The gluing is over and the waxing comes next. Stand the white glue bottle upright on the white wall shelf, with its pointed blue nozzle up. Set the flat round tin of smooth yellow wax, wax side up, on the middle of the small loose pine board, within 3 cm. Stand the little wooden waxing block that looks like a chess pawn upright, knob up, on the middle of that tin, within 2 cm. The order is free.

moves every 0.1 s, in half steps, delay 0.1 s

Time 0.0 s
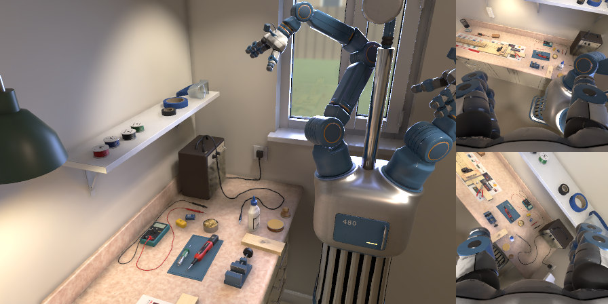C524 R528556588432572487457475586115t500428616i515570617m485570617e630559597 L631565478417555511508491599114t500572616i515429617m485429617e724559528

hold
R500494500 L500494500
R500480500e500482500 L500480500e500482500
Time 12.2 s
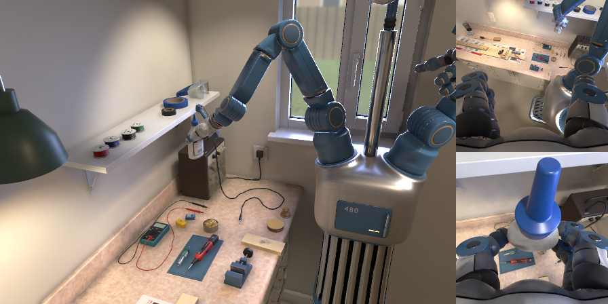C524 R465620561436563544557500582058t500460616i516541617m485540617e548533567 L630551478417555511508491599114t500572616i515429617m485429617e724545528

R501396529
R494400534
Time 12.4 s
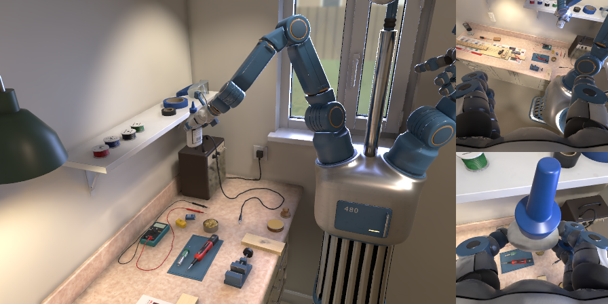C524 R465608564436563544557501582058t500460616i516541617m485540617e555530572 L630551478417555511508491599114t500572616i515429617m485429617e724545528

R479408537
R452424539
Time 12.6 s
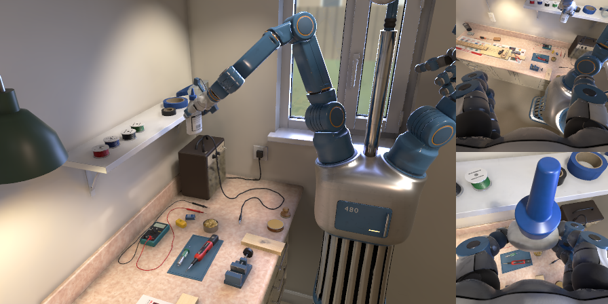C524 R464597567436563544557501582058t500460616i516541617m485540617e560529576 L631551478417555511508491599114t500572616i515429617m485429617e724545528

R427446540i499490498
R408470533
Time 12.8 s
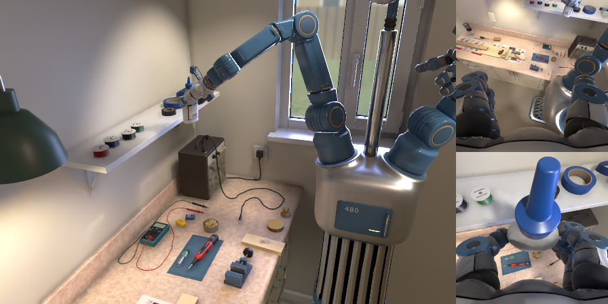C524 R460588572436563544557501582058t500460616i516541617m485540617e561529577 L631551478417555511508491599114t500572616i515429617m485429617e724545528

R400488528
R405500524503502501500
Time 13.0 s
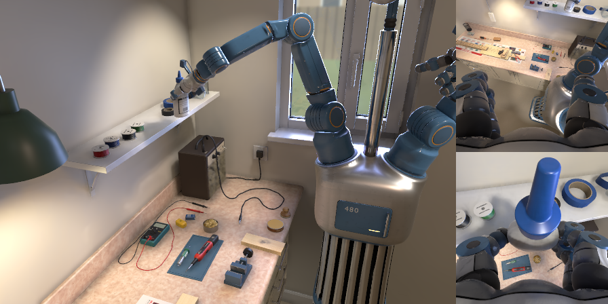C524 R449584576436563544557500582058t500460616i515541617m485540617e555530573 L631551478417555511508491599114t500572616i515429617m485429617e724545528

R416506520
R433508514
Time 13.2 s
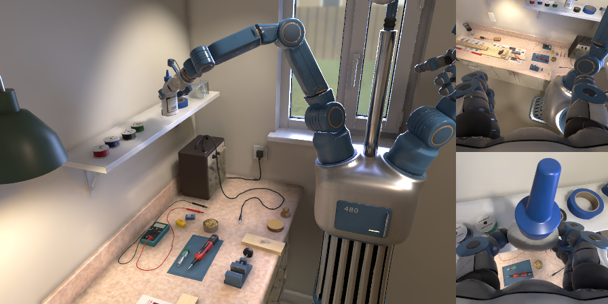C524 R438584578437563545558500581058t500460616i515541617m485540617e547533568 L630551478417555511508491599114t500572616i515429617m485429617e724545528

R448508514
R463506508
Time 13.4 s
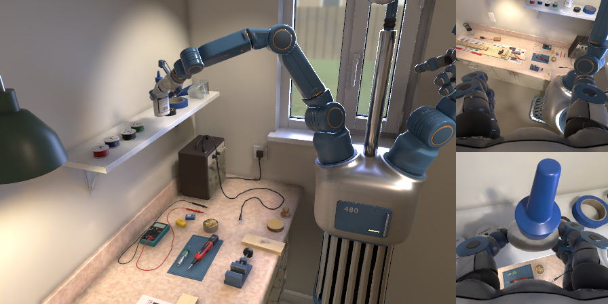C524 R430585580437563545558500581058t500460616i515541617m485540617e541537564 L630551478417555511508491599114t500572616i515429617m485429617e724545528

R479502505
R490500501
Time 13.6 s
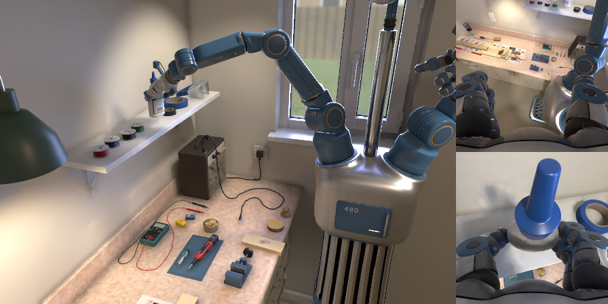C524 R426586581437563545558500581058t500460616i515541617m485540617e537540563 L630551478417555511508491599114t500572616i515429617m485429617e724545528

hold
hold
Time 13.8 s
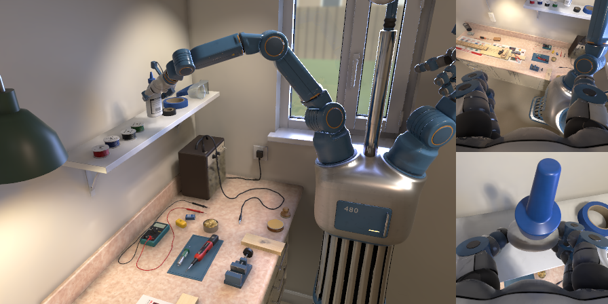C524 R424586581437563545558500581058t500460616i515541617m485540617e535541562 L630551478417555511508491599114t500572616i515429617m485429617e724545528

hold
hold
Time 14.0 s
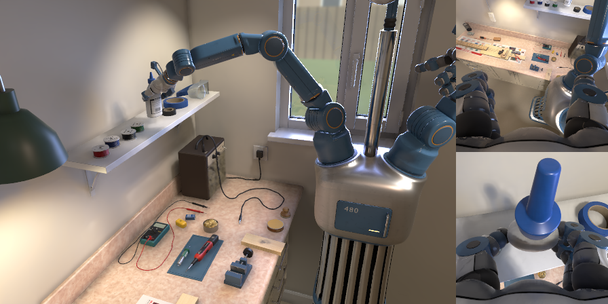C524 R424586581437563545558500581058t500460616i515541617m485540617e535541562 L630551478417555511508491599114t500572616i515429617m485429617e724545528

R501508502
R503518501
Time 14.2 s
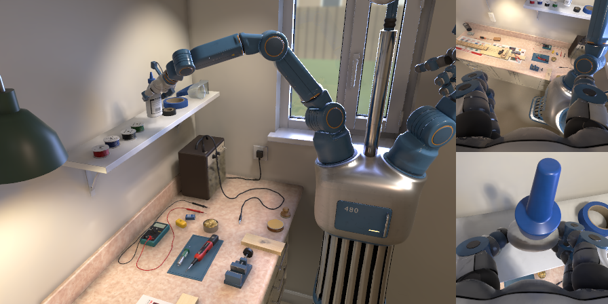C524 R424587581436563545558500581058t500460616i515541617m485540617e535541562 L630551478417555511508491599114t500572616i515429617m485429617e724545528

R502524499
R501526497
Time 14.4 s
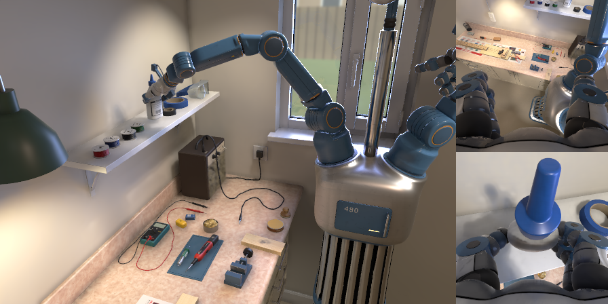C524 R424589581437563545558500581058t500460616i515541617m485540617e535541562 L630551478417555511508491599114t500572616i515429617m485429617e724545528

R502522499
R500514500t500508499i499492499m501493499
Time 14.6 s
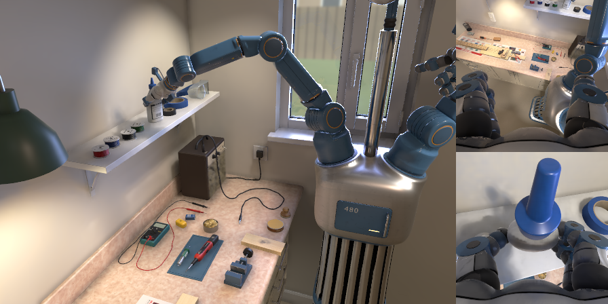C524 R424593581437563545558500581058t500460616i515541617m485540617e535541562 L630551478417555511508491599114t500572616i515429617m485429617e724545528

R501508502t500503500i500497500m500497500
R503504501499500498500t500499500i500501500m500501500
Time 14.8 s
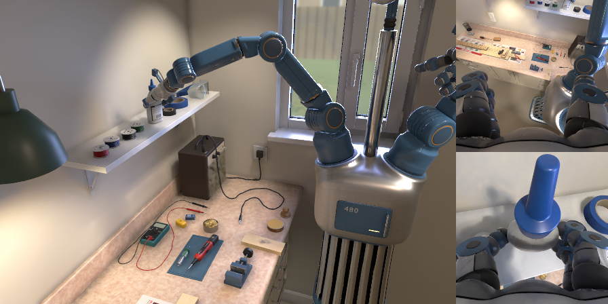C524 R424593581436562545558500581058t500459616i516541617m485540617e534542561 L630551478417555511508491599114t500572616i515429617m485429617e724545528

Rt500499500
Rt500498500i499502500m500502500
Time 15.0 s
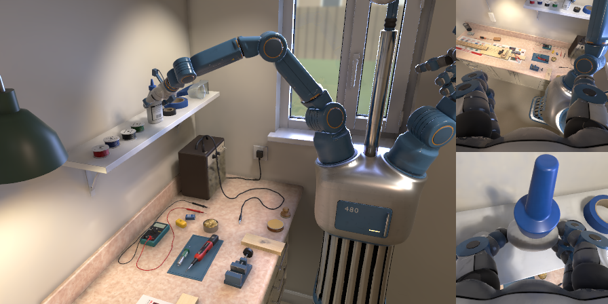C524 R425593581437563545558500581060t500458616i516541617m485541618e534542562 L631551478417555511508491599114t500572616i515429617m485429617e724545528

Rt500498500i499503500m500503500
Rt500494500i499506500m500506500
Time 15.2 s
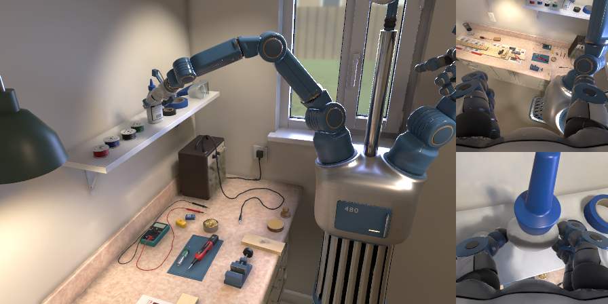C524 R424594581437563545558500581062t500457616i516542617m485541618e534542562 L630551478417555511508491599114t500572616i515429617m485429617e724545528

Rt500489500i500511500m500511500
Rt500489500i500510500m500511500
